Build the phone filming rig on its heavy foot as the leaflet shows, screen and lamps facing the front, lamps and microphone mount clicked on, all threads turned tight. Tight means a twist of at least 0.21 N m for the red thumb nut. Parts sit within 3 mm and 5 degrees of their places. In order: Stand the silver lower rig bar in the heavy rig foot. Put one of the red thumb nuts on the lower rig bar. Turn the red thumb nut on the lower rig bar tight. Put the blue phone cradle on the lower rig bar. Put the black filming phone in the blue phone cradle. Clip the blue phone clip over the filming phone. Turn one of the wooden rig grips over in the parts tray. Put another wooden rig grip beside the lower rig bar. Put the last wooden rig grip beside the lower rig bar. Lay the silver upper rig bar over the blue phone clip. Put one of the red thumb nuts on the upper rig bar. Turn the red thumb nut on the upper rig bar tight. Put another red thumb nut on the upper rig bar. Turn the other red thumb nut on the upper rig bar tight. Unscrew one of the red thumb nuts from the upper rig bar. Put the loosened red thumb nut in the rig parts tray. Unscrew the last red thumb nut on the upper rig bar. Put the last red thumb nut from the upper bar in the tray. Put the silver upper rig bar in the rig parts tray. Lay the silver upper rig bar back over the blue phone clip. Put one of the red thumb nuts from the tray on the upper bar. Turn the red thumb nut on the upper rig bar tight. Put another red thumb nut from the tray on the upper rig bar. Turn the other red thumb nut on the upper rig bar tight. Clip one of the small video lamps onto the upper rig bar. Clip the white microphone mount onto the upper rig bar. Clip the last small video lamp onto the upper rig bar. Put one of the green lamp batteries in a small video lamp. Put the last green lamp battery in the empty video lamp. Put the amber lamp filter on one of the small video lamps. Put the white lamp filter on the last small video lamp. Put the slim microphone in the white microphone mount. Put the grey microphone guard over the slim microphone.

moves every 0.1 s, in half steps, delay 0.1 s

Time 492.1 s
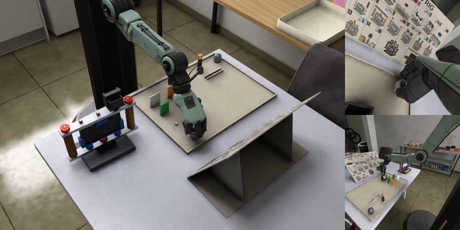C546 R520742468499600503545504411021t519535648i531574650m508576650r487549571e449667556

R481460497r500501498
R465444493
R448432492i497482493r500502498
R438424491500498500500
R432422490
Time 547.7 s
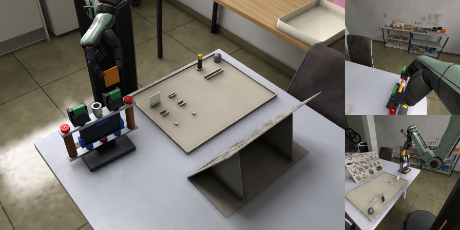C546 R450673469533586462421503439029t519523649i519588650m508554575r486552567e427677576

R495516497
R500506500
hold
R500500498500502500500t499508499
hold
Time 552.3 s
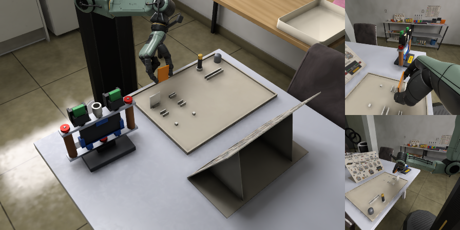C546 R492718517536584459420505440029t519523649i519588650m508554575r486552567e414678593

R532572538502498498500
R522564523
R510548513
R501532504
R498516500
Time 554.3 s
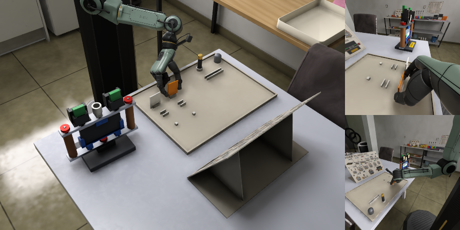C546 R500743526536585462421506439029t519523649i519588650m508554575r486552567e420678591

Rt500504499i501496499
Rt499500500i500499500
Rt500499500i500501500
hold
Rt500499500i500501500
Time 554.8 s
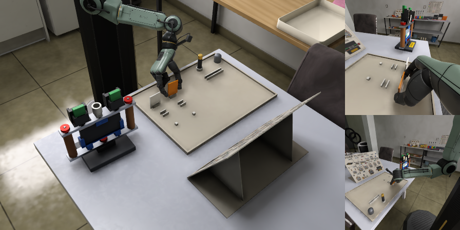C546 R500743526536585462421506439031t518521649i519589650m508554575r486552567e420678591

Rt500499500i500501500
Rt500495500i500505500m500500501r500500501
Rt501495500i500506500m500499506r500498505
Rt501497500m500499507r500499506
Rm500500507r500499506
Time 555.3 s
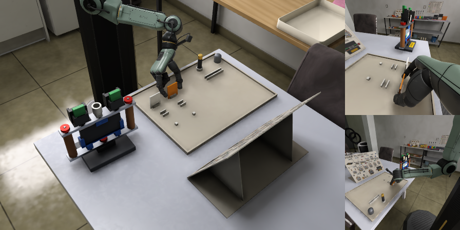C546 R500743526536585462421506439038t519517649i519594650m508554577r487551569e420678591

Rm500500507r500499506
Rm500499506r500498505
R500492500m500499505r500498504
R500476500
R500458500
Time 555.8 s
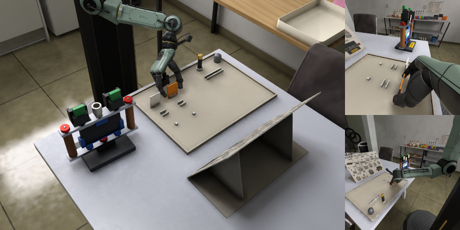C546 R500742526536585462421506439039t519516649i519596650m508552588r487549578e420678591

R500444500r500500501
R500444500500498502500
R502458498499494506500
R502480498499494506500
R502502500499496504500
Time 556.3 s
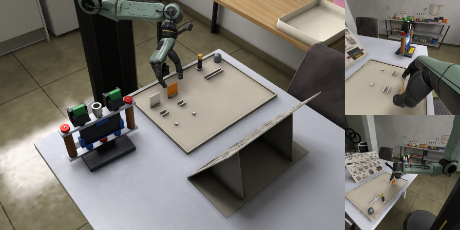C546 R500730526535586463422504437039t519516649i519596650m508552590r487548580e419678591

R500510500
hold
hold
hold
R500502502497500496500t500501500i500499500
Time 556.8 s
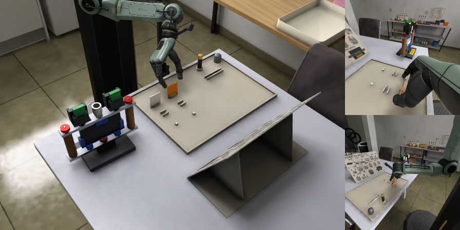C546 R500730526534587463423502436039t519516649i519596650m508552590r487548580e419678591

R499506504493500493500
R495506507491500493500
R495508507493498493500
R497518505495498495500
R500526502
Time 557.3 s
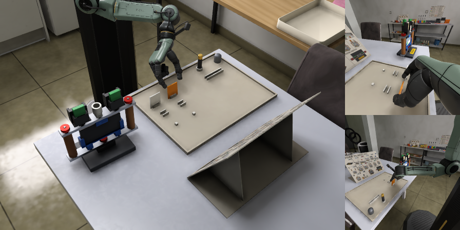C546 R499732527539582458424503435038t519517649i519595650m508552590r487548580e415678592

R500524500
R500516500
R500508500
R500502500
hold
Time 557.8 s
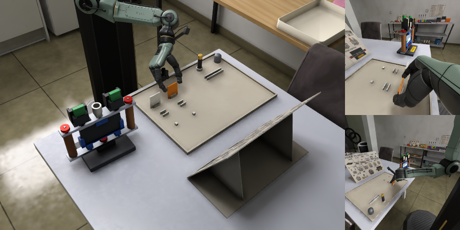C546 R500737527539582458424502435038t519517649i519595650m508552590r487548580e415678592

hold
Rt500503500i500496500
Rt500505500i500495500
Ri500495500
Rt500504500i500494500
Rt500504500i500494500
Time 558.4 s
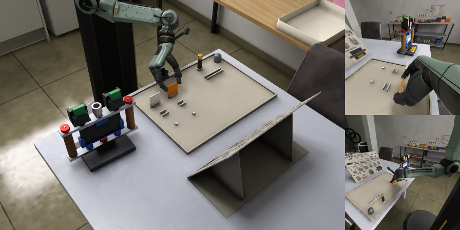C546 R500737527539582458424503435031t519521649i519590650m508552590r487548580e415678592

Rt500499500i500498500
Rt500503499i500496499m500500499r500500499
Rt501508499i501492499m500500496r500500497
Ri501493499r500500496
Rt501509499i501492499m500500496r500500496
Rm500500496r500500497
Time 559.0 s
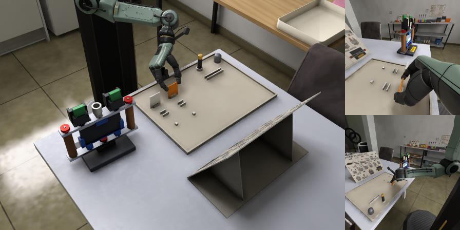C546 R500737527539582458424503435028t520523649i520587650m508552586r487548576e415678592

Rm500500496r500500497
Rt500508499m500500496r500500497
R500488500m500500496r500501497
R498468498m500500496r500501497
R495446495
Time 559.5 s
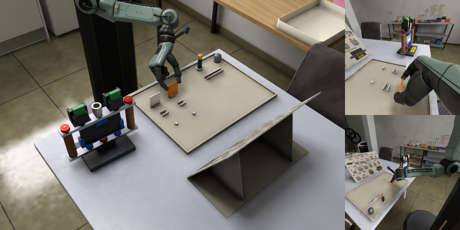C546 R500735527539582458424503435028t519523649i519587650m508552579r487549571e415678592

R488426486m500501498r500501497
R478414475500502500500
R470412464
R465414455500502502500m500501499r500502499
R458418448
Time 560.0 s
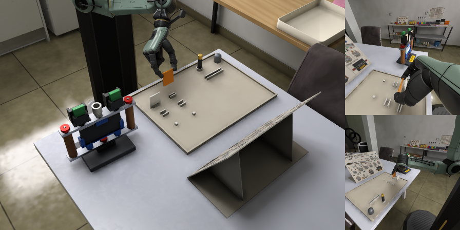C546 R494713521539582458424503435029t519523649i519587650m508553576r487550568e412677593

R453424442500502502500
R448428439500502502500
R448432437500502502500
R446436435501504504500
R445440431501504504500
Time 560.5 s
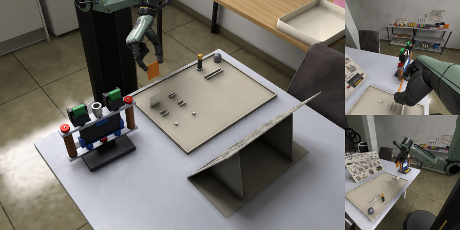C546 R480693504537584460423503436029t519523649i519587650m508554576r487552567e413678595

R443442430
R442446428500502502500
R440450426503504504500
R438454424
R438460423501504504500
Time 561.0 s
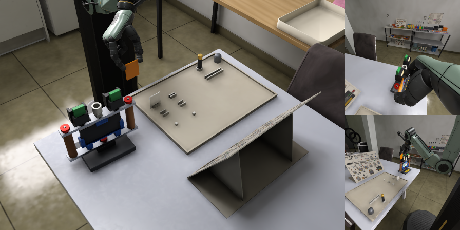C546 R464678485535586462422504437029t519523649i519587650m508554576r487552567e422678588

R440470426501504504500
R445486433503502504500
R460502451
R480516475
R493520491498502500500
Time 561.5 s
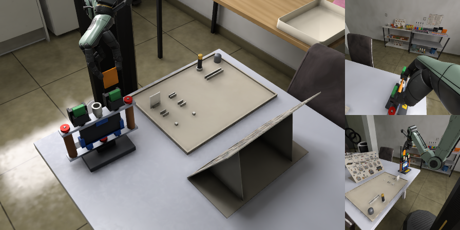C546 R450674468533587463421503438029t519523649i519587650m508554576r487552567e427676575

hold
hold
hold
hold
hold
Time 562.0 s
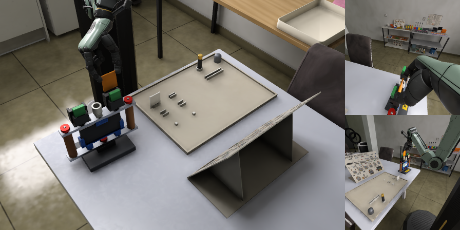C546 R449676468532587462421503439029t519523649i519587650m508554576r487552567e426677576

R500506500
R500512500500502500500
R500514500
R500512500
R500508500
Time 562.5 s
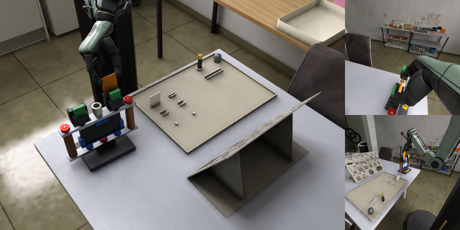C546 R449678468532587462420503440029t519523649i519587650m508554576r487552567e426677577

hold
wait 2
R500506500
R498514500
R498520500
R500524502
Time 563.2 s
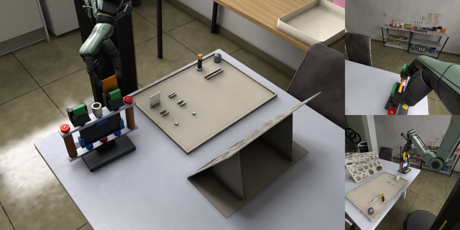C546 R449680468532587462420503440029t519523649i519587650m508554576r487552567e425677579

R500532502
R500538500
R500530500
R500520500
R500510500
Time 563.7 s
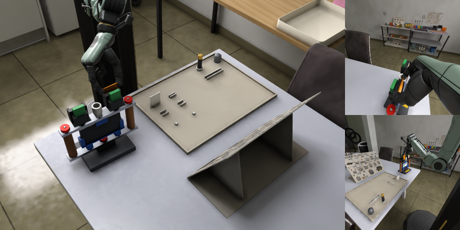C546 R449689468532587462420503440029t519523649i519587650m508554576r487552567e424677583

hold
R500502500
hold
Rt501506499i501494499
Rt500502500i500498500
Rt500499500i500501500
hold
Rt500499500i500501500
Ri500502500
Rt500497500i500504500
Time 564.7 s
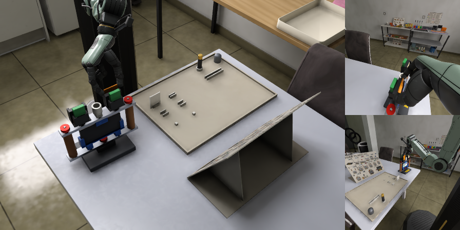C546 R449690468532587462420503440032t519521649i520588650m508554576r487552567e423678584

Rt500494500i500508500m500499504r500498503
Rt500496500i499508500m500498508r500497507
Rt500499500i499504500m500498509r500497508
R500496500i500499500m500500507r500499507
R500480500i500498500m500500505r500500505
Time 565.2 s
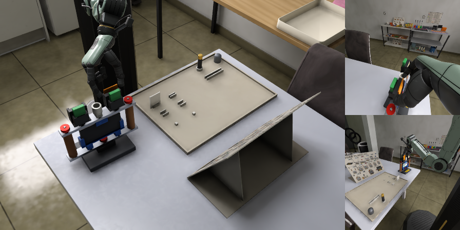C546 R449690468532587462420503440039t519516649i519597650m508552585r487549575e423678584

R502462502m500500504
R515450518503498504500r500500502
R530452536505498505500
R545476556509498505500
R557504570511498506500
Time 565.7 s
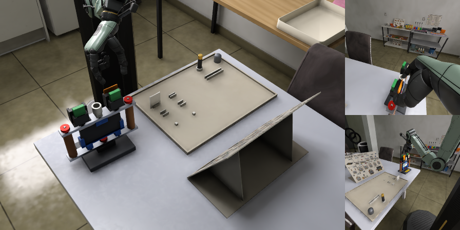C546 R454679473530588464421502439038t519517649i519595650m508552589r487549579e425677580

R560526574511498508500
R558540572511498508500
R555552569511498506500
R552560565509496507500
R548566562509496507500
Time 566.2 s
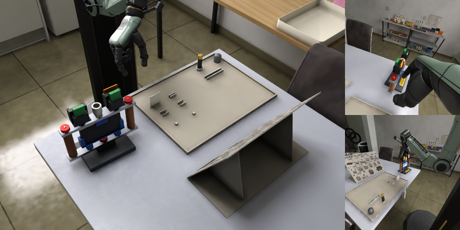C546 R469689493524593472421502438038t519517649i519595650m508552589r487549579e425678585

R545572558511498504500
R542578550509498505500
R535584543507498505500
R528588536507498503500
R523588529506498501500
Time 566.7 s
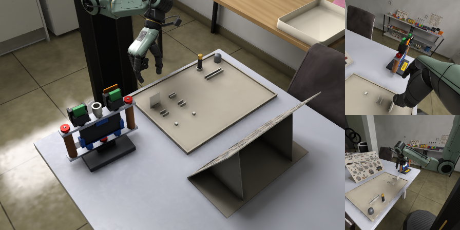C546 R480710507519596479422501437038t519517649i519595650m508552589r487549579e422678589

R515580520
R506568511
R503550504
R500532502
R498514500
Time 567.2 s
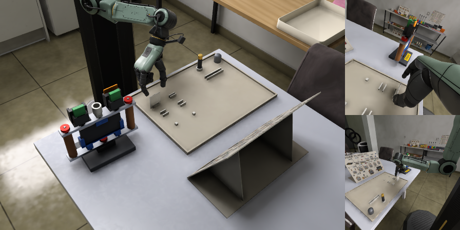C546 R483729511518596481422502437038t519517649i519595650m508552589r487549579e421678590

R498504500
hold
hold
R500516500502500502500
R500530498
R502528498
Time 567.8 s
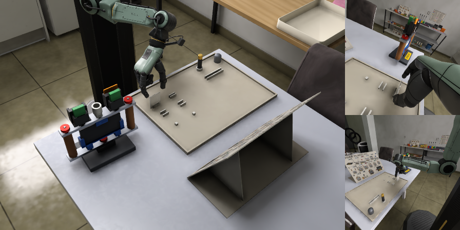C546 R483732511518597482423502437038t519517649i519595650m508552589r487549579e421678590

R500520500
R500512502
hold
hold
hold
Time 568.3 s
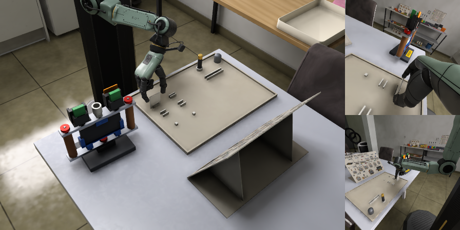C546 R483736511518597482423502437038t519517649i519595650m508552589r487549579e421678590

Rt500503500i500496500
Rt500505500i500495500
Ri500495500
Rt500504500i500494500
Rt500504500i500494500
Rt500499500i500499500
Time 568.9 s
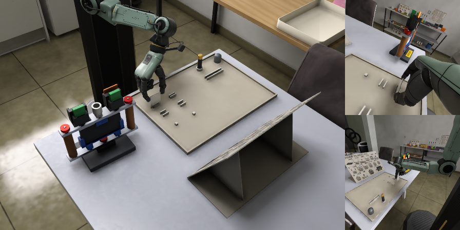C546 R483736511518597482422502437030t519522649i519589650m508552589r487549579e421678590

Rt501503499i501496499
Rt501508499i501493499m500500497r500500497
Ri501493499m500500496
Rt500508499i500492499m500500496r500500496
Rt500508499i501492499m500500496r500500497
Rm500500496r500500497
Rm500500496r500500497
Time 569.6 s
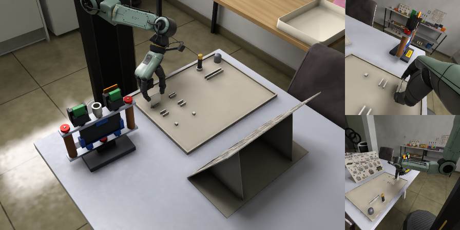C546 R483736511518597482422502437028t519523649i519587650m508552584r487549575e421678590

R500488498
R500468498m500500496r500501497
R495444495
R486424486m500501497r500501497
R476412475
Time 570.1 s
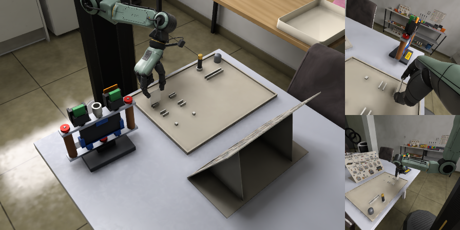C546 R483729511518597482422503437028t519523649i520587650m508552578r487550571e421678590

R469410466500502500500t501508499m500502498r500501498
R461412457
R456416452500502502500
R452422449498504502500
R447426445
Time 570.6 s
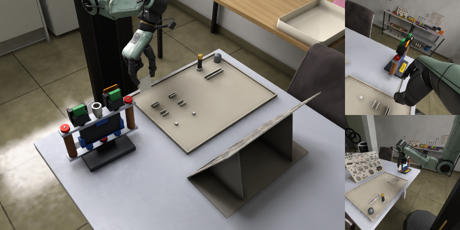C546 R473705501518597482422503438029t519523649i520587650m508554576r487551568e423678588

R445428442500504502500
R444432440500504502500
R444436438
R442438436498504500500
R437440435
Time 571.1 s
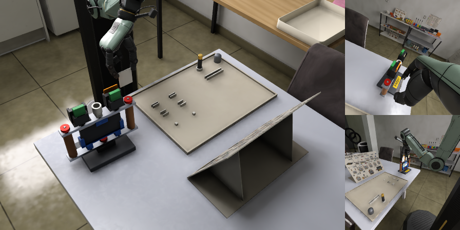C546 R458686485518597482420503440029t520523649i520587650m508554575r487551568e429677577

R435444435498504502500
R435450431498504502500
R435456429498504502500
R432464427498506500500
R430476426
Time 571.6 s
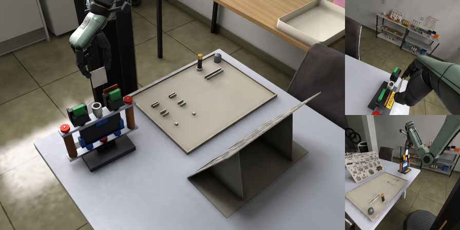C546 R440671466517597481418503442029t520523649i520587650m508554575r487551568e431672559

R435496433498504502500
R449522447
R469536466498502500500
R488536486498502500500
R500526498
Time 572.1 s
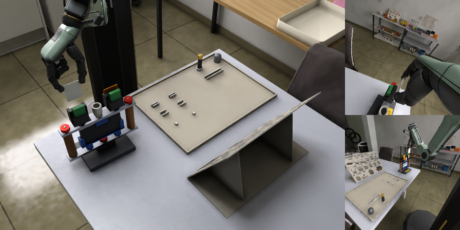C546 R424672450516597481417503445029t520523649i520587650m508554575r487551568e427669549

hold
hold
R500502500
hold
R500504500
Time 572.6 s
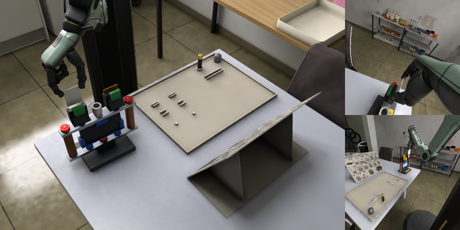C546 R424675450516597480417502445029t520523649i520587650m508554575r487551568e427670551

R502510502
R502514502502500500500
R500514500
R500510500
R500506500
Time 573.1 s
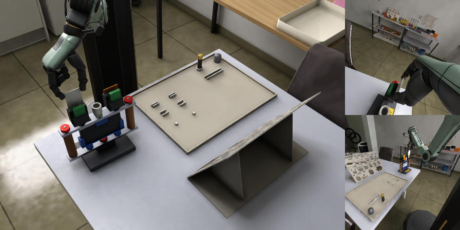C546 R424678450516597481417503445029t520523649i520587650m508554575r487551568e427670552

hold
hold
R500506500
R500514500500502500500
R500520502
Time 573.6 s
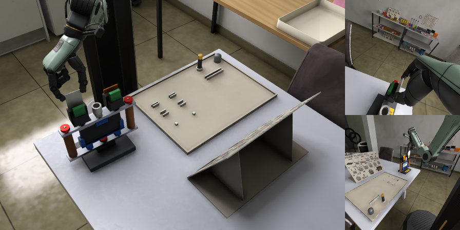C546 R424680450516597481416503445029t520523649i520587650m508554575r487551568e427670553

R500522502
R500530500
R500538500
R500532500
R500520500
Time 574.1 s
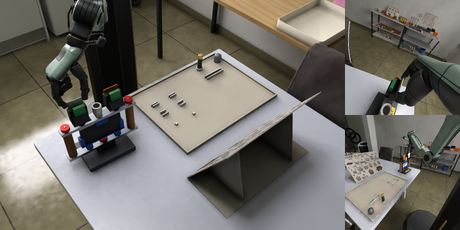C546 R424688450516597481416503446029t520523649i520587650m508554575r487551568e426672556

hold
hold
R500502500t501506499i500494499r500501500
R500502500t500502500i500498500
Rt500499500i500501500r500499500
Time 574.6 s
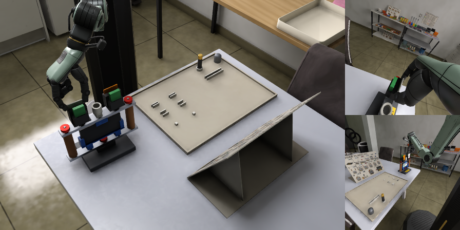C546 R424690450516597481416503446029t520523649i519587650m508554575r487551568e426672558

Rr500499500
Rt500499500i500501500
Rt500499500i500501500
Rt500497500i500503500
Rt500495500i500507500m500499504r500499503
Rt500497500i500507500m500498508r500499506
Rt500499500i500503500m500498509r500499506
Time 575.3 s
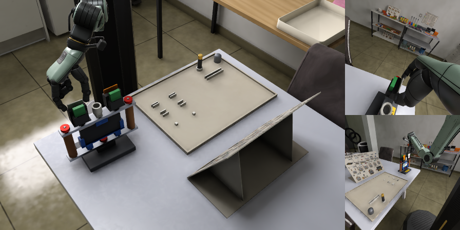C546 R424690450516597481416503446036t520518649i519592650m508554577r487550569e426672558

R500496500i500499500m500499508r500499507
R500478500m500500506r500499506
R503462504i500499500
R517456520500496500500
R537464541502490502500r500500501
